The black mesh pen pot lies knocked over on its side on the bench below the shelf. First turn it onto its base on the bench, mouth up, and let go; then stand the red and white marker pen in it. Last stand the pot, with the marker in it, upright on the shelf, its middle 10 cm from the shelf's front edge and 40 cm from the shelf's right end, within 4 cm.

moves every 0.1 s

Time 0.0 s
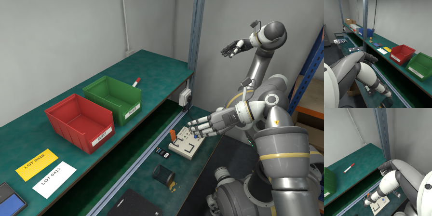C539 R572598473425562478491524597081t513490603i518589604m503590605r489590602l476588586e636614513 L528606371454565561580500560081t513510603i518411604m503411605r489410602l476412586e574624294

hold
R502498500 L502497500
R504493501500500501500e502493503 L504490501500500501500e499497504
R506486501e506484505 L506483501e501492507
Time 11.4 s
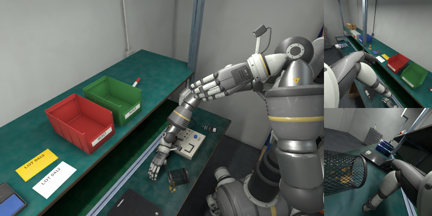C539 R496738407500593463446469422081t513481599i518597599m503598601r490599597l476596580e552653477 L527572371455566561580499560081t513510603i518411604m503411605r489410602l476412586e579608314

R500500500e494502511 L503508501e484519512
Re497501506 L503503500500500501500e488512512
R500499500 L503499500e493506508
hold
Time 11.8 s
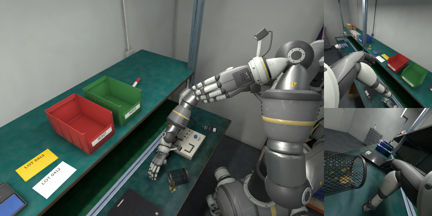C539 R496738407500593463446468422081t513481599i518597599m503598601r490599597l476596580e550654480 L529573371454565561580500560081t513510603i518411604m503411605r489410602l476412586e573614318

hold
hold
R501493500498498503500
R502484500495495507500
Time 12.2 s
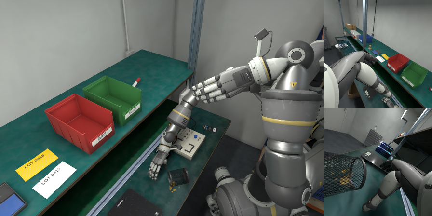C539 R496736407498592461449465421081t513481599i518597599m503598601r490598597l476596580e551654481 L528574371454565561580500560081t513510603i518411604m503411605r489410602l476412586e573614318

R503477501493492510500
R504474500491490511500
R505474499490489512500
R507477499490489511500
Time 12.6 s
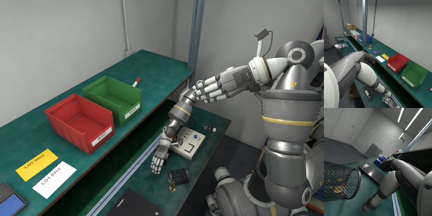C539 R498725406490585448468448421081t513481599i518597599m503598601r489598597l476596580e553654488 L528573371454565561580500560081t513510603i518411604m503411605r489410602l476412586e573614318

R508480498491488510500
R509482496491487508500
R510487494492485506500
R512491493494484505500
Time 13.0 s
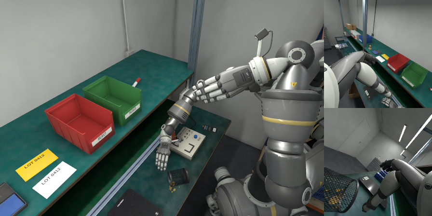C539 R502718404493577436490436424081t513481599i518597599m503598601r489598597l476596580e554654489 L529573371454565561580500560081t513510603i518411604m503411605r489410602l476412586e573614318

R513494491497484502500
R513498491501484500500
R511501491505485498500
R511503492509487497500
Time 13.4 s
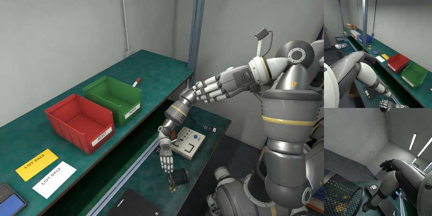C539 R508717401507579439508438422081t513481599i518597599m503598601r489598597l476596580e551652483 L529573371454565561580500560081t513510603i518411604m503411605r489410602l476412586e573614318

R508503494512489496500
R505502496514490496500
R503500498516491496500
R501499499517493496500
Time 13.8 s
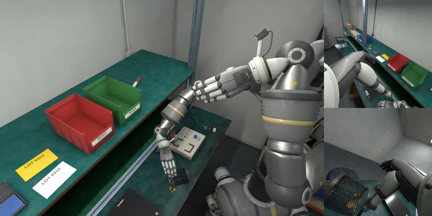C539 R510718400519589459516456412081t513481599i518597599m503598601r489598597l476596580e546646475 L528573371454565561580500560081t513510603i518411604m503411605r489410602l476412586e573614318

R500497500518494496500
R498496501518495497500
R497497502517496498500e496488484
R498500502515497498500
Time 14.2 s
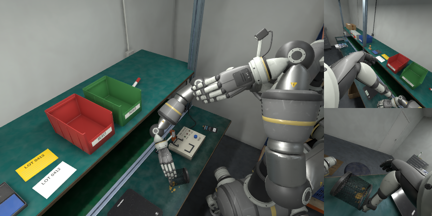C539 R510717401525595484521478405081t513481599i518597599m503598601r489598597l476596580e543638467 L528573371454565561580500560081t513510603i518411604m503411605r489410602l476412586e573614318

R501508502511498498500e500504489
R502516500507498499500e501513492
R505525499e503519493
R506528498
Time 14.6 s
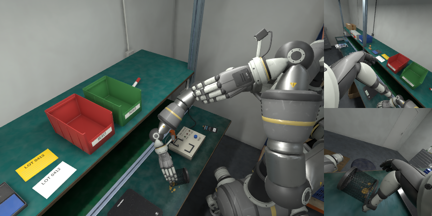C539 R511725402527596493523487404081t513481599i518597599m503598601r489598597l476596580e544642463 L528574371454565561580500560081t513510603i518411604m503411605r489410602l476412586e573614318

R507529498
R508529498
R507526498
R505521499
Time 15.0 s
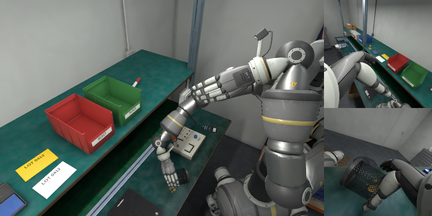C539 R514737401527596493523486404081t513481599i518597599m503598601r489598597l476596580e546652459 L528574371454565561580500560081t513510603i518411604m503411605r489410602l476412586e573614318

R502511500
R501504500
hold
hold
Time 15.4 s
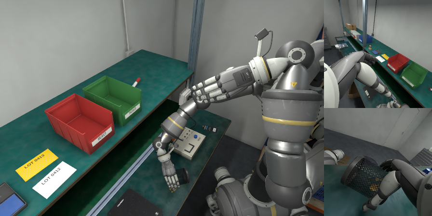C539 R514739401527596493523486404081t513481599i518597599m503598601r489598597l476596580e547654458 L529573371454565561580500560081t513510603i518411604m503411605r489410602l476412586e573614318

Rt500503501m500498501r500498501l500499501
Rt500506503i500496503m500495503r500495503l500496503
Rt500509504i500493505m500491504r500492505l500493505
Rt500510504i500490505m500490503r500490504l500492506
Rt500510503i500489504m500489502r500489502l501492505
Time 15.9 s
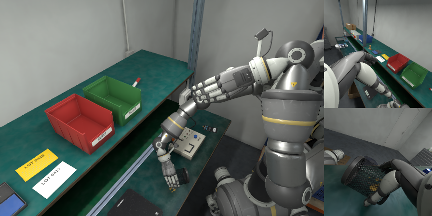C539 R514739401527596493523486404081t513490603i517589604m503588605r490589602l476588586e547654458 L529574371454565561580500560081t513510603i518411604m503411605r489410602l476412586e573614318

Rt500503501i500489502m500494501r500490500l501492504
Rt500495499m500495500r500495500l500497502
Rt500498499i500499500m500499500r500496500l500497501
Rt500507501i500499501r500497500l500499501
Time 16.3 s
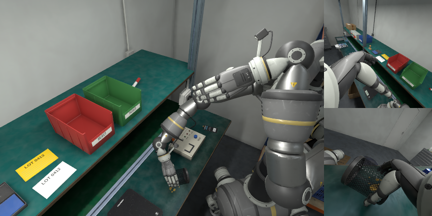C539 R514739401527596493523486404080t513490603i517583605m503582605r490581602l477580590e547654458 L529574371454565561580500560081t513510603i518411604m503411605r489410602l476412586e573614318

Rt500511502i500495501m500499500
Rt500515504i500489501m500493500l500497501
Rr500497500l500495502
hold
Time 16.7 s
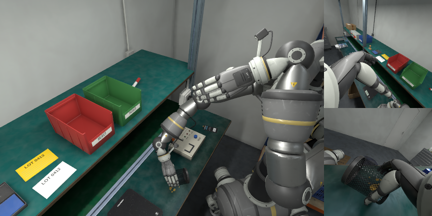C539 R514739401527596493523486404077t513491604i518581605m503581605r489581602l477576591e547654458 L529573371454565561580500560081t513510603i518411604m503411605r489410602l476412586e573614318

Rm500496500
R500499499
R499491499500501504500
R498482499499501510500
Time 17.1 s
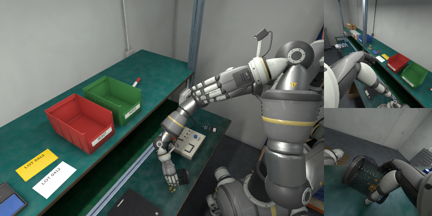C539 R514736401523597493523487403077t513492604i518582605m503581605r489581602l477575592e546652460 L528574371454565561580500560081t513510603i518411604m503411605r489410602l476412586e573614318

R498477500498502514500
R500478499498502516500
R500482499498502518500
R501487499498502519500
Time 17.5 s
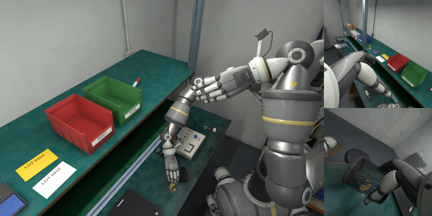C539 R513728400497599489523490403077t513492604i518582605m503581605r489581602l477575592e544639472 L528574371454565561580500560081t513510603i518411604m503411605r489410602l476412586e573614318

R501492500498502519500
R501495499498502518500
R501498499498502518500
R501498499498502519500
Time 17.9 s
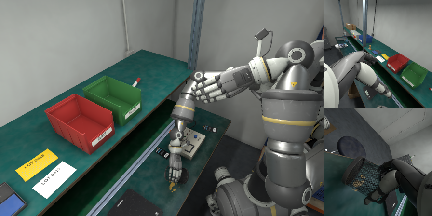C539 R513726400470595487522493403077t513492604i518582605m503581605r489581602l477575592e545634478 L528574371454565561580500560081t513510603i518411604m503411605r489410602l476412586e573614318

R501498499498502519500
R501498499498502519500
R501499499498503519500
R501499500498503519500
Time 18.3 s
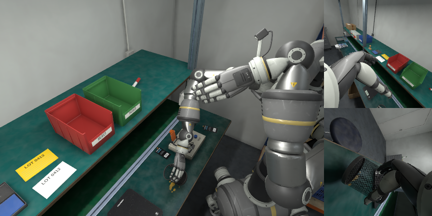C539 R512725399447584486520496402077t513492604i518582605m503581605r489581602l477575592e545633480 L529573371454565561580500560081t513510603i518411604m503411605r489410602l476412586e573614318

R501499499498502520500e504513507
R501500499498502520500e508523512
R501502499498502519500t499513503m500495500e511530513
R501503499498502519500e513534512
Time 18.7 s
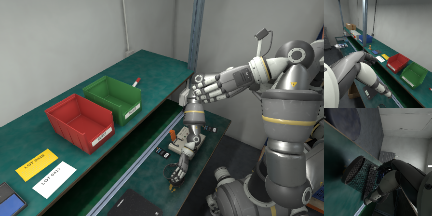C539 R512725399423562485518498402078t513492604i518582605m503581605r489581602l477575592e548642484 L529573371454565561580500560081t513510603i518411604m503411605r489410602l476412586e574614318

R501507499498502519500
R500509500497503519500
R500510499497503519500
R501511499498502517500
